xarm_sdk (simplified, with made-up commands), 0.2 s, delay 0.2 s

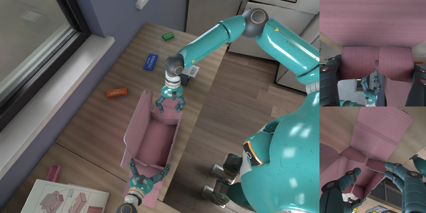R 502 -4 109, -7 25 -97, -75 -65 -11, 54, tips 0 -36 146, 12 35 147, -12 35 147. L 459 233 43, 17 -83 -54, 98 20 1, 126, tips 0 91 135, 12 -75 146, -12 -75 145. Base. Camera 326 319 824, 28 -38 -88, -85 -52 -4
right.set_servo_cartesian([502.3, -3.7, 109.0, -173.2, 13.6, -47.5])
right.set_gripper_position(365)
right.move_thumb(0.0, -36.3, 145.6)
right.move_index(11.5, 34.6, 146.6)
right.move_middle(-11.5, 35.1, 146.8)
left.set_servo_cartesian([458.9, 233.4, 43.1, 178.6, 57.6, 100.1])
left.set_gripper_position(850)
left.move_thumb(0.0, 91.5, 134.9)
left.move_index(11.5, -74.7, 146.0)
left.move_middle(-11.5, -74.6, 145.2)
base.move(0.0, 0.0, 0.0)

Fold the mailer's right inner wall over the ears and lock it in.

right.set_servo_cartesian([500.9, -27.5, 110.7, -166.0, 1.5, -17.9])
right.set_gripper_position(363)
right.move_thumb(0.0, -36.5, 145.7)
right.move_middle(-11.5, 34.7, 146.7)
left.set_servo_cartesian([458.8, 233.1, 38.8, 178.3, 57.5, 100.0])
left.move_thumb(0.0, 68.6, 145.8)
left.move_index(11.5, -47.6, 153.1)
left.move_middle(-11.5, -53.3, 151.3)
base.move(0.0, 0.1, 0.0)
